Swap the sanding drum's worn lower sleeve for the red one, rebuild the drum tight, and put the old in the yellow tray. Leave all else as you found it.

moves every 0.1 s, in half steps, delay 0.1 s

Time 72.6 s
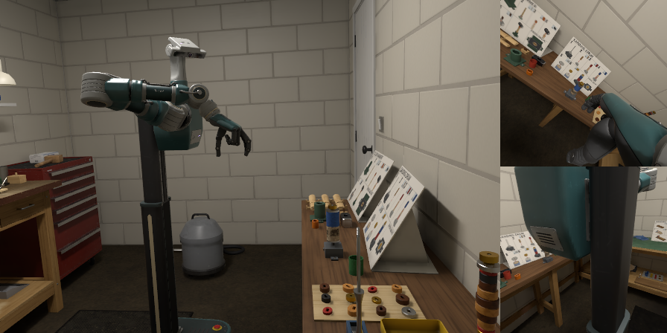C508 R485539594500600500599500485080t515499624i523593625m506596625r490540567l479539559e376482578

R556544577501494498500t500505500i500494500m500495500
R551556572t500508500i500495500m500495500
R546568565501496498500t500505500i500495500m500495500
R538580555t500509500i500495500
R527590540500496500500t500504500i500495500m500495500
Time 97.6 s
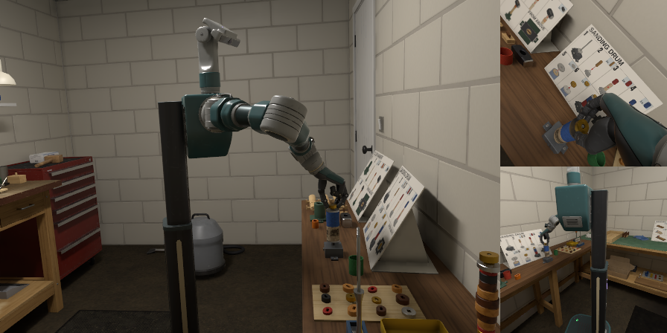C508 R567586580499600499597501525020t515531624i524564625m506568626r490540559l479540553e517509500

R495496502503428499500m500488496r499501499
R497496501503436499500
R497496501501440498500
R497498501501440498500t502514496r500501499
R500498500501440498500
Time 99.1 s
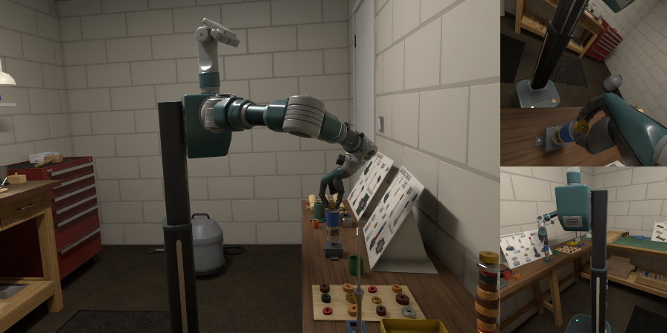C508 R567585579500600501421500561020t515530624i524563625m506566626r490542556l478541551e536509513

R500500500498376499500e556498572
R500500500496374498500t499516495i498493498m500491496r500501499
R499500502496378498500t499513496i499495498m500492497e537486556
R497500501496408498500t500505499i500498500m500497499r500501500
R497500501498446499500t501500500i500501500m500501500r500499500
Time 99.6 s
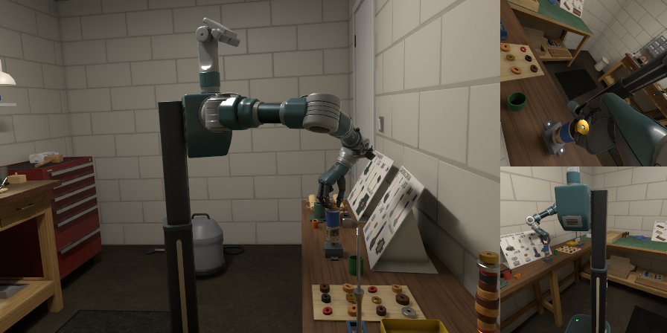C508 R567585580500600501410500456020t515529624i524563625m506566625r490543556l478541551e549507531

R498500499498476499500t500499500i500502500m500502500
R497500501498494499500t499499500i500502500m500503500
R497500501498520499500t499499500i500503500m500503500
R497500501500548500500t500495499i500505500m500505500r500500501l500500501e495502488
R497500501500580500500t500492499i500508500m500506500r500498503
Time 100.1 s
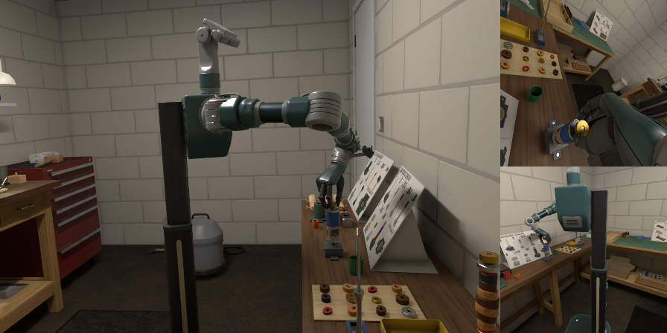C508 R567585580500600500420500440026t515526625i524565625m506569625r490542556l478541551e550507533

R497498501500606500500m500504500r500499506l501498505
R497498501500620500500t500497500l500499503e459514439
R497498501500622500500r500500503
R497498501502622501500r500500502l501499503e442498428
R495500502503622499500r500500502
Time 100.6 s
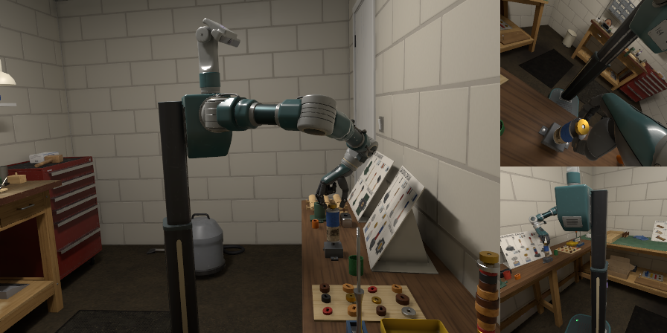C508 R567585579500600499403500526039t515519624i524573625m506574625r490541562l478540555e542509521

R496498503501622498500i500501500r500500502l501499503
R496496503503622499500r500500502l500500502
R496496503503614499500r500500502e420492440
R496496504503606499500
R495496506503594499500
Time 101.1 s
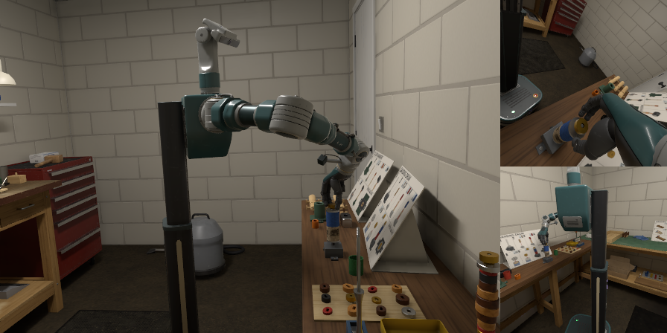C508 R567586579499600499477501597040t515519624i524574625m506574625r490540565l479539559e523508503

R496498504503578499500
R496498504501566498500
R496498504500562500500
R493498505502562501500
R493498505502562501500
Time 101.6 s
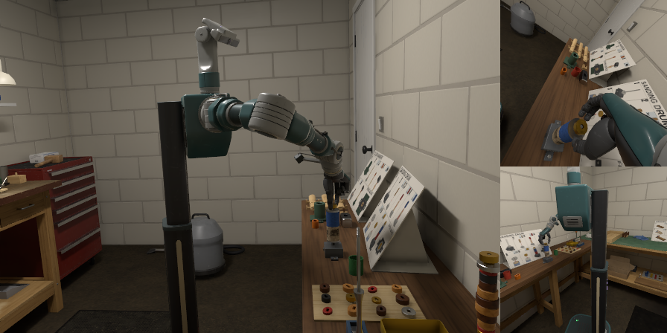C508 R567586579500600499540501592040t515519624i524574625m506574625r490540566l479539559e512507497

R496498504502562501500
R497500505499564502500
R498500504499570502500
R498498504500580500500
R498498504500588500500
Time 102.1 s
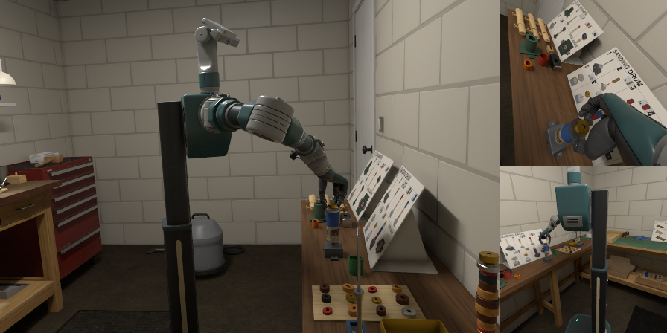C508 R567586579499600500587501549040t515519624i524574625m506574625r490540566l479539559e512509497

R501500503499602502500e579518548
R502502501499614502500
R504500502497620501500e602528582
R500500500496622503500t500502500i500498500m500497500
R500500500496622503500t500504500i500496500m500495500e577532588
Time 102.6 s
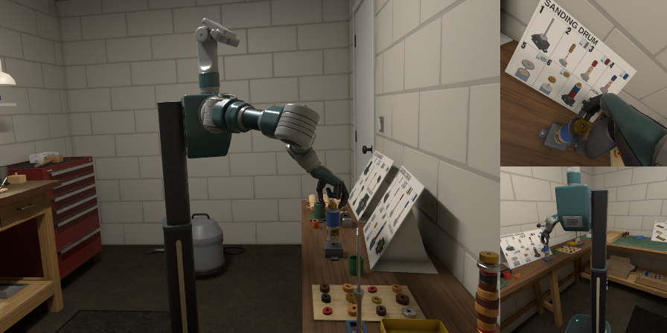C508 R567586580500600502591500459040t515519624i524574625m506574625r490540566l479539559e531515510

R498500499496620503500t500504500m500495500
R499498502496598503500t500504500i500496500m500495500e539522555
R497500501498572504500t500503500i500496500m500495500e526502538
R497498501499540502500t499503500m500495500
Rt499503501i500496501m500495500
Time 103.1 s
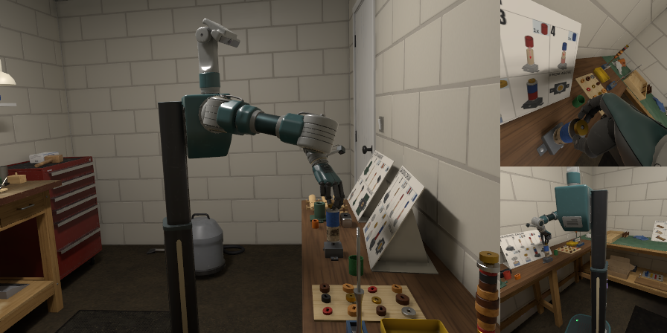C508 R567585580501600500528500404030t516524624i524569625m506568625r490540566l479539559e545521527

Rt500501500i500496500m500500499
Rt500499500i499496500m500500499
R497500501500496500500i499494500e501490498
R496500503500472500500t500505499i499499500m500498500e500472491
R496500503500444500500t501512498i499496499m500495499r500500498l500500499e493462479
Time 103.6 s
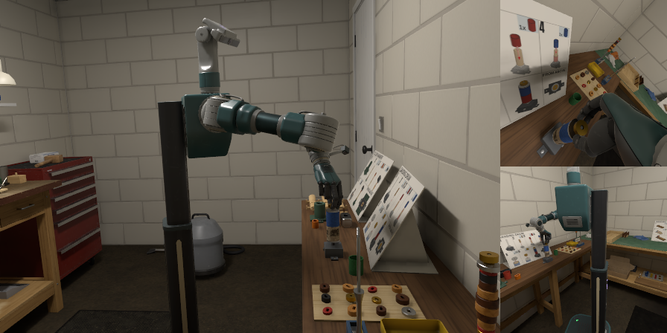C508 R567585580501600500518500402026t515524625i524564626m506566625r490540566l479539559e546520528

R496498504500412500500t501518496i499492497m499492498r500500497l501500497
R494498504500390500500t500512497i499493497m500494498e455470437
R493498505501378498500t500511497i499492497r500500497l501501497
R491498504503376499500t500513496i499491497m500493497r500500497l500500498
R491498504503376499500t500514496i499489497m499492497l500500498
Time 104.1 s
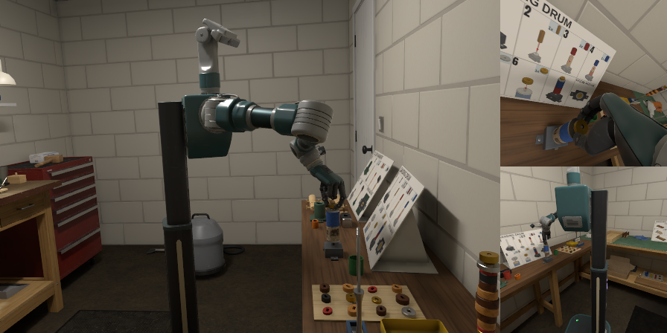C508 R567586580500600500576500434022t516528624i524565625m506565625r490540563l479539557e538512516

R490496506502378496500t501514496m499491496r500500497l500500498
R490496506502392496500m500490496l500501498
R491496504503406499500r500501497l500501498
R491496504503416499500e451486473
R494496504504428497500e469486482
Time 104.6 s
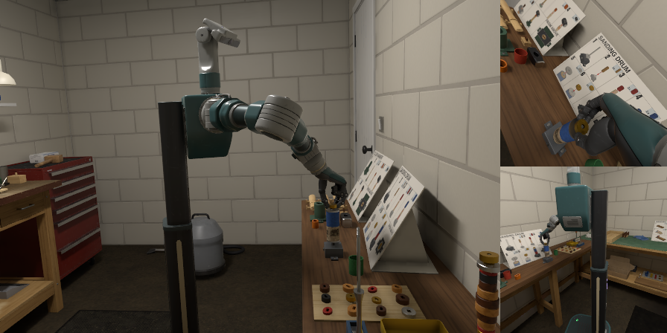C508 R567586579499600499592501539021t514529624i524565625m506566625r490541558l479540553e515509498

R494496504503436499500r499501499l500501499
R495496502503440499500
R496496503502442501500
R497496501500442500500t504514496r500501499l500501499
R497498501500440500500
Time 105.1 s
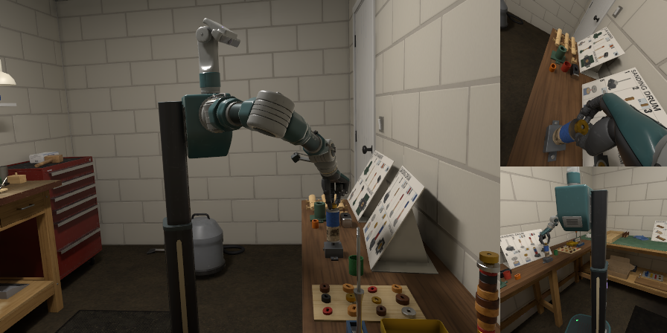C508 R567586579500600499553501584022t513529624i524564625m506566625r490542557l478541552e511506497

R497498501500438500500
R496498500500434500500
R496498498499418502500
R498498499499400502500
R498500499499386502500
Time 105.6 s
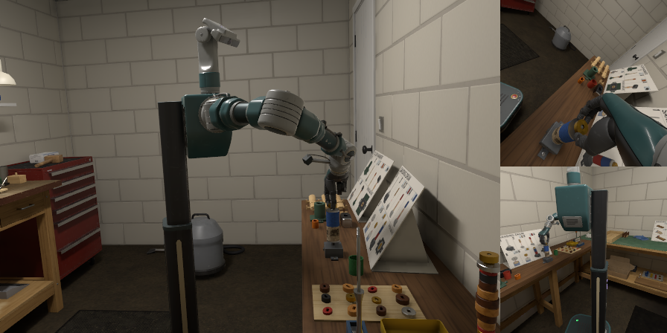C508 R567586579501600499495501600021t515528624i524565625m506565625r490543556l478542551e519506501

R498500499499378502500
R498500499499376502500
R498500499497376501500
R499500497498376499500
R499500497498378499500e557494573
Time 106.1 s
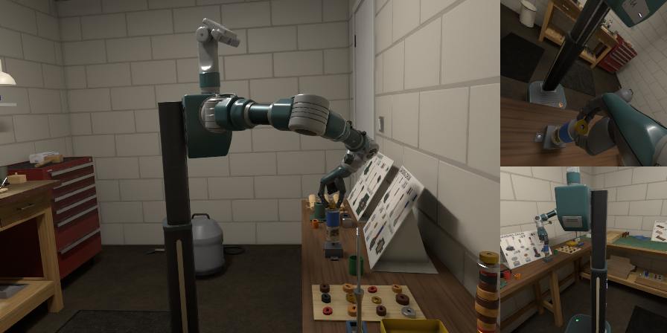C508 R567585580500600500410500543021t515528624i524564625m506565625r490543556l478542551e539508517

R498500499498378499500
R500500500498378499500t502513497i498492498m500492497e539484560
R500500500498406499500t501506499i499497499m500497499
R500498500498444499500t500501500i500501500m500501500
R498500499498474499500t500499500i501502500m500502500
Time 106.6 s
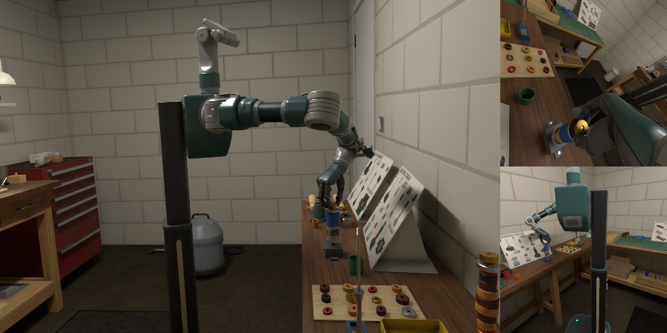C508 R567585580500600500417500444022t515527624i524564625m506564625r490543556l478542551e550506532

R498500499500492500500t500499500i500502500m500502500
R497500501500520500500t501499500i500503500m500502500
R496500503500546500500t501497500i500505500m500505500
R496500503500578500500t501494500i500508500m500508500r500498503l500499501
R496498503500604500500t501494500i500506500m500506500r500498506l501498505e474508458
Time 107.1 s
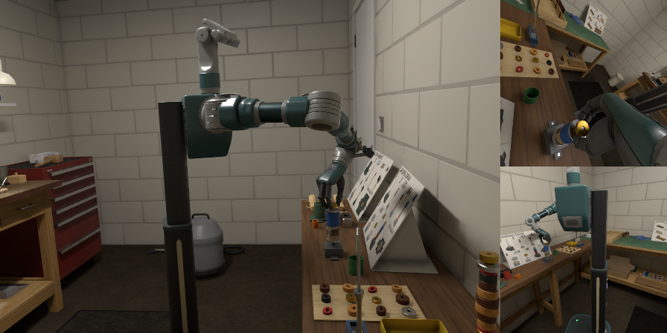C508 R567585579500600500415500447029t515524624i524568625m506568625r490543556l478542551e550507532

R497498501500618500500t500497500m500503500r500499505l500498504
R497498501500622500500r500500503l501498506
R496498503502624501500t500501500r500500502e439504425
R496498503503624499500r500500502l501499504
R496496504503622499500r500500502
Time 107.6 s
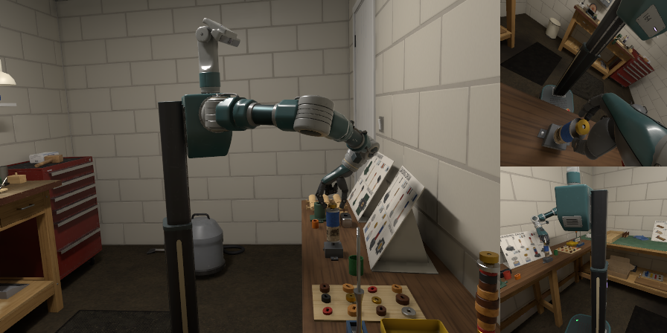C508 R567585579500600499410500544040t515519624i524574625m506574625r490541562l479539557e540509517

R496496504503622499500r500500502l500500501e417498429
R496496504503616499500r500500502
R496496504503608499500
R496496504503596499500
R497496505503580499500
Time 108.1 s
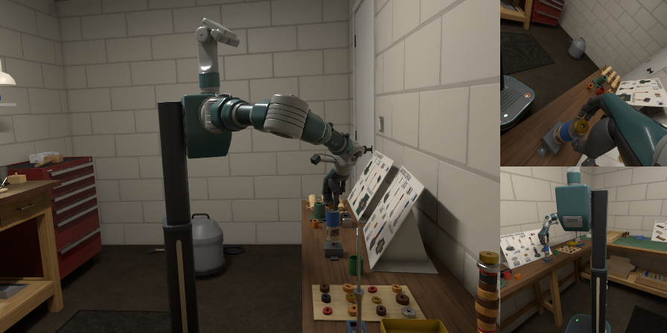C508 R567586579499600499484501599039t515520624i524574625m506574625r490541565l479539559e520508501

R496496507503566499500e465494480
R495498506503562499500e473494487
R493498505502562501500e474500489
R493498505502562501500
R496498504499562502500
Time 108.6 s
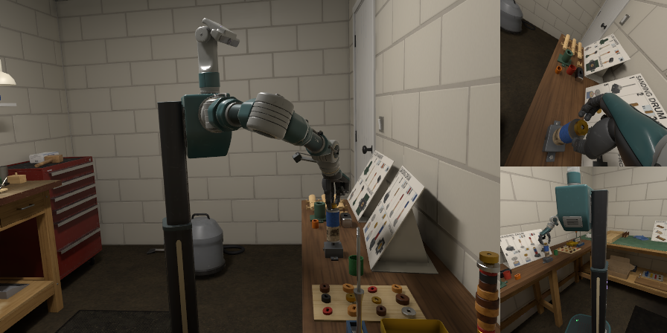C508 R567586579499600500554500584039t515520624i524574625m506574625r490541565l479539559e511507496

R498498504499564502500
R498500504499570502500
R498500504500580500500
R498500504500586500500
R501500503499600502500e574518544
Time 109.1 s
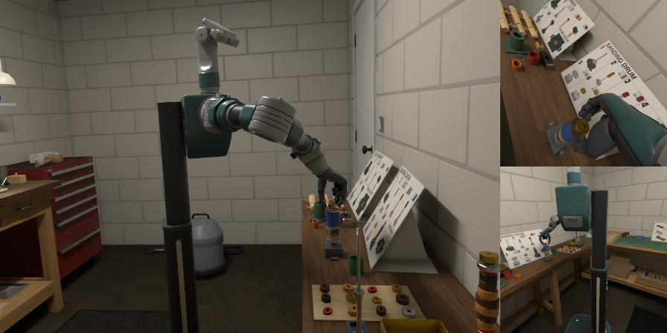C508 R567586579499600500593501537039t515520624i524574625m506574625r490541565l479539559e514510498

R501500503499614502500
R502500501497620501500e602526582
R500502500496622503500t500502500i500498500m500498500
R500500500496622503500t500505500i500495500m500495500
R500500500496620503500t500505500e560534577
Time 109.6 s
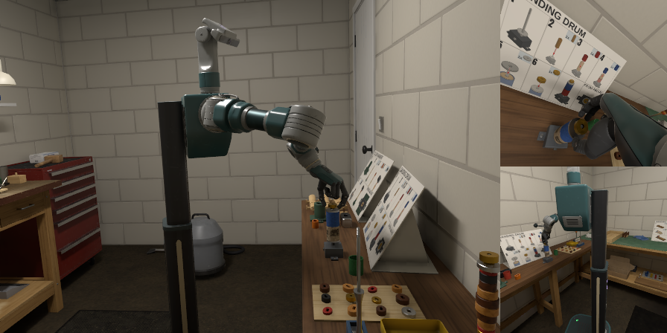C508 R567585580501600502582501442039t515520624i524573625m506574625r490541565l479539559e536516514

R497500501496600503500t500505500i500495500m500495500e547504562
R497498501498576504500t500504500i500495500m500495500e534482544
R497498501498544504500t500504500i500495500
Rt500504500i500495500m500495500e507492508
Rt499500500i499495500m500501500
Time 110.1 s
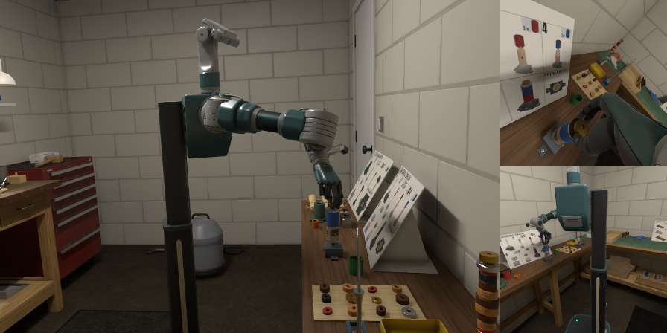C508 R567585580500600500518500402025t515527624i524566625m506567625r490541565l479539559e546518528

R496498503500500500500t500504499i499499499m500499499
R496500503t501511497i499497499m500496498r500500498l500501498
Rt501514496i499495498m500494498r500500497l501500497
Rt501510498i499495499m500495499l501501497
Rt501511497i499494498m500494498r500500497l501501497
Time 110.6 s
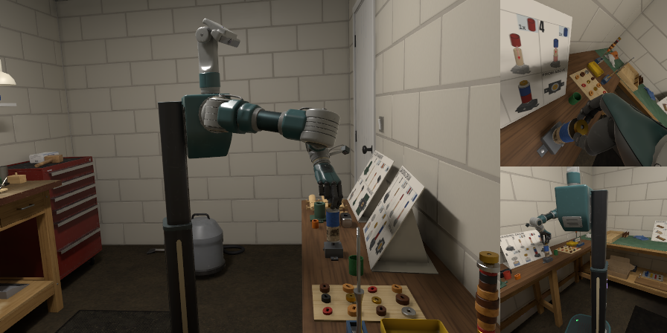C508 R567585580500600500516500401022t515528624i524564625m506566625r490541564l479539558e547518528

Rr500500497
R496500500l500500498
Rt501512497r500500497l500500498
Rt501513496l500500498
Rt501515496i499493498m499493498r500501497l500501498
Rt501516495l500501498
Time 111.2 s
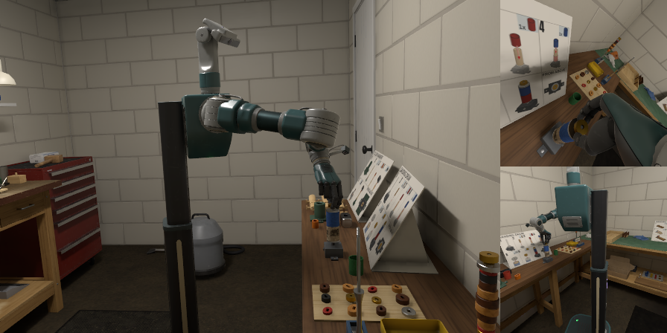C508 R567585580500600500517500401022t516528624i524564625m506566625r490541559l479540553e547518528

R496498500500488500500
R496498500500462500500r499501499l500501499
R494498499500430500500i498492498e481474466
R494498499501400498500
R493498501501382498500t498516496r500501499
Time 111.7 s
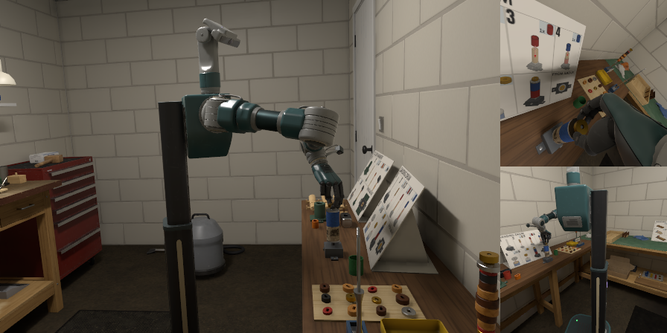C508 R567585580500600500541500409021t517529624i524564625m506565625r490542556l478542551e545516525

R493498501501376498500e423468412
R492498503501374498500
R492498503501374498500t497515495
R490498502502382496500
R493498501502398496500t497513496i499490497m501491497
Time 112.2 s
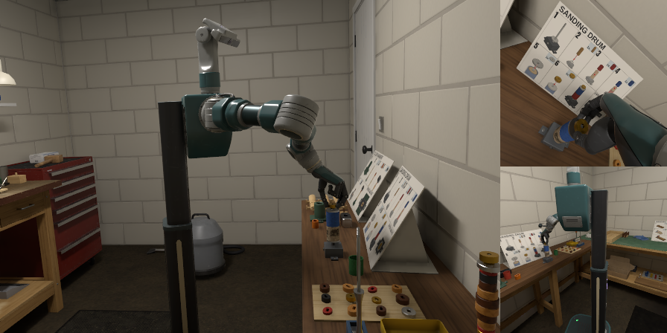C508 R567585580499600500600501493021t517530624i524565626m505566625r490543556l478542551e525509505

R495498502501410498500
R495498502501420498500
R495498502504430497500
R497496501504436497500
R498498499501440498500t502513496i499492498m499489496
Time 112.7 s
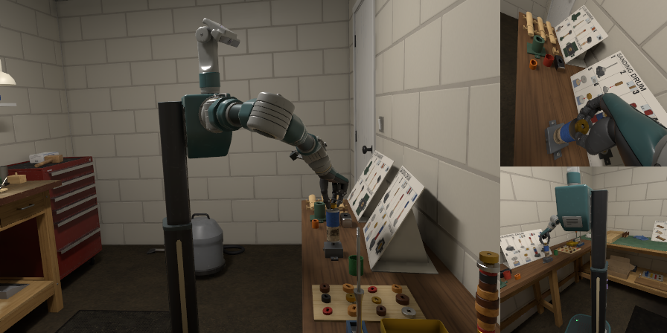C508 R567586579499600499575501566021t513530624i524564625m507567626r490543556l478542551e511507496

R500498500501440498500
R500498500501440498500
R501498498499438497500
R500498500498436499500
R500498500498428499500
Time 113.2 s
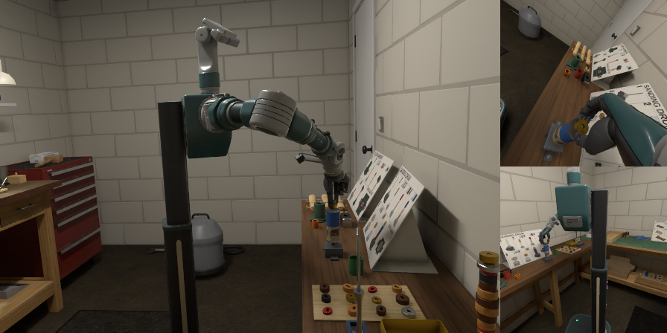C508 R567586579500600500530500595020t515530624i525564625m506567625r490543556l478542551e514506498

R503500499500410500500
R503500499500392500500
R502500501500382500500
R500500500498378499500
R500498500498376499500
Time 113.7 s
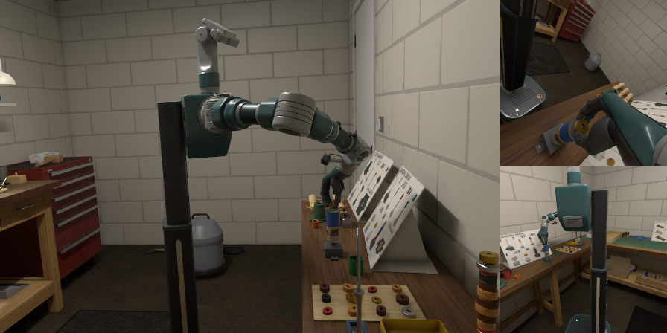C508 R567585579500600500449500586020t515530624i525564625m506566625r490543556l478542551e529507507

R500498500498376499500e574502580
R499498502498376499500
R499496502498374499500e554486572
R497496501498374499500
R497496501496386498500
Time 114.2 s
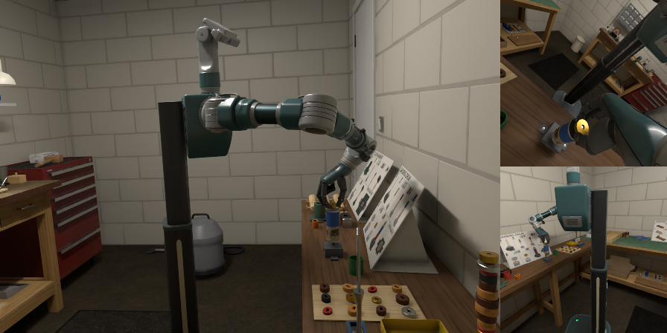C508 R567585580500600501400500503020t515529624i524563625m506566625r490543556l478542551e546508526

R497496501498422499500t501515496m500492497e519492529
R497496501498456499500
R497498501500482500500
hold
hold
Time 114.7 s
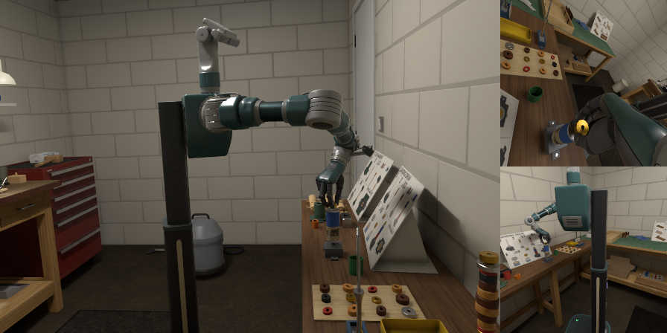C508 R567584580500600500424500435021t515528624i524563625m506565625r490543556l478542551e551505533

Rt501510497i499496498m500495498
Rt500503500i500499500m500499500
Rt500499500i500501500m500501500
Rt500499500i500502500m500502500
Rt500499500i500502500m500502500
